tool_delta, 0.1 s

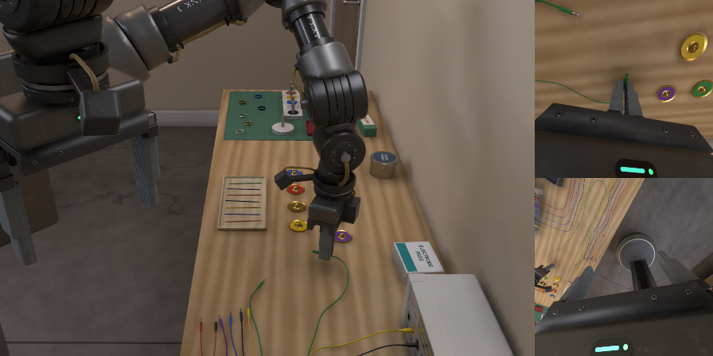R -153 290 424, 0 100 0, -70 0 -71, 110. L 108 623 815, -3 100 0, 38 2 93, 5. Camera 1504, 0 51 86, 100 -1 0

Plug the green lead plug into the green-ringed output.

R500500500 L492488479504496538496
